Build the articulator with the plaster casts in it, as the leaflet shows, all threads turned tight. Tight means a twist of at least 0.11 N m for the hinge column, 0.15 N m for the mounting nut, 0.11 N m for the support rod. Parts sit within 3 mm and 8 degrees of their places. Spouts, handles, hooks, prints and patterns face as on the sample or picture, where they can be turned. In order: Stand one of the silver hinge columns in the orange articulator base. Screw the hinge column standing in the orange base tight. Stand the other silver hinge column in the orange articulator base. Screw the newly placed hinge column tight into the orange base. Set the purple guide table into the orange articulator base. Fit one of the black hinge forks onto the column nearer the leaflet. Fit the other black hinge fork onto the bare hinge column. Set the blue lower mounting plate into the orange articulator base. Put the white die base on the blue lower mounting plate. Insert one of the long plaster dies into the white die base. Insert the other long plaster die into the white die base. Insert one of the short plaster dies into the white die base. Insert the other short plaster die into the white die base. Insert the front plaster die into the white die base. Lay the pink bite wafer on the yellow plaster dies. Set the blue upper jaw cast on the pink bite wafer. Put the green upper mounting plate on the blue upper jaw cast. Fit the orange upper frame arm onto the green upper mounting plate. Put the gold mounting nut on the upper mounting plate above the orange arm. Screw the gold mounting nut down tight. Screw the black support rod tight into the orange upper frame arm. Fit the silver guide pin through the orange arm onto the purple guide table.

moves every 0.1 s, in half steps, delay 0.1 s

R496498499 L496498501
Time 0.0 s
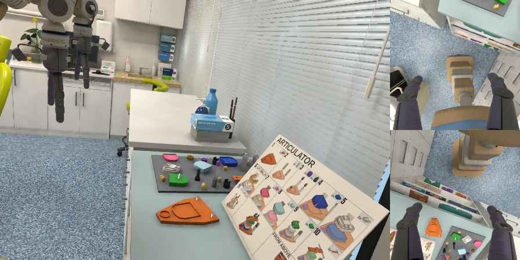C517 R420551420500600500445500584126t500426646i500574647e420476363 L408545493500600500555501417126t500575646i500426647e350482489

R496494499e507502505 L496494499e498496500
R496482501e521500511 L496484499e492478503
R496468501e528494514 L494468501e487460504
R496454501e528484516 L494454501e488450500
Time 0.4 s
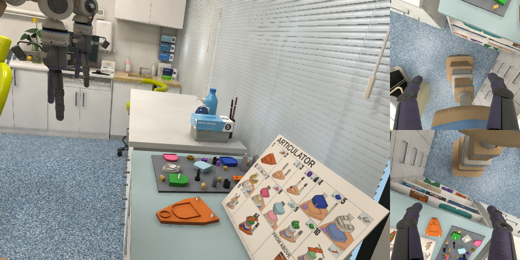C517 R420549420500600500445500584126t500426646i500574647e421476364 L408543492499600500555501416126t500575646i500426647e349480489

R496442501e520474515 L496442501e489446494
R496444499e511466512 L496444499e493448495
R496450499e505460507 L496450499e494452499
R496456499e501458504 L496456501e497454504
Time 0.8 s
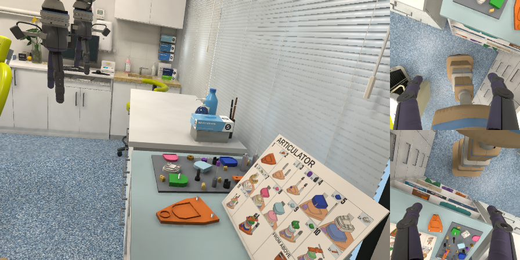C517 R420539420500600500445500584126t500426646i500574647e425471366 L408534492499600500555501417126t500575646i500426647e346469488

R496454501e499456504 L496454501e498454502
R498454502e501458504 L496454501e498456502
R496454501e501458504 L496456501e500456502
R496454501e501456504 L496454501e500456502
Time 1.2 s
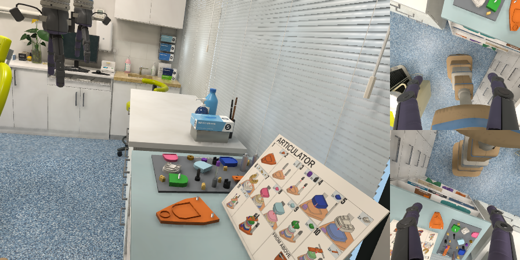C517 R420529420500600500445500584126t500426646i500574647e426462366 L408524492499600500555501417126t500575646i500426647e345459489

R496452499e500454502 L496452499e498452500
R496458499e502458502 L496458499e498454502
R496470499e508466503 L496470501e499460506
R496484501e507482505 L496484501e501476506
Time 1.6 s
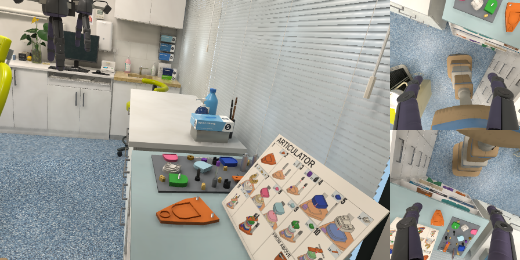C517 R420521420500600500445500584126t500426646i500574647e426453366 L408515492499600500555501417126t500575646i500426647e344449489

hold
hold
hold
hold
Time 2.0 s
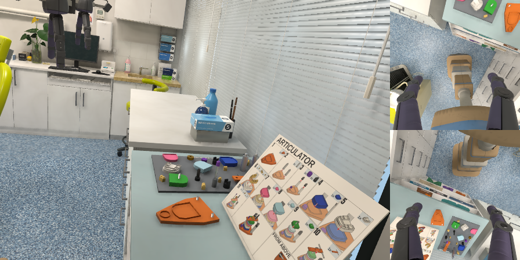C517 R420520420500600500445500584126t500426646i500574647e427451366 L408514493499600500555501417126t500575646i500426647e343446489

hold
B500501497
B501503492
B502506486
B502509480
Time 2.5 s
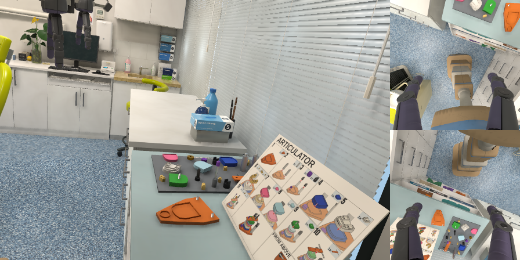C517 R420520419500600500446500584126t500426646i500574647e426451366 L408514492499600500554501416126t500575646i500426647e344446490

B503511473
B504513466
B505516461
B505519455
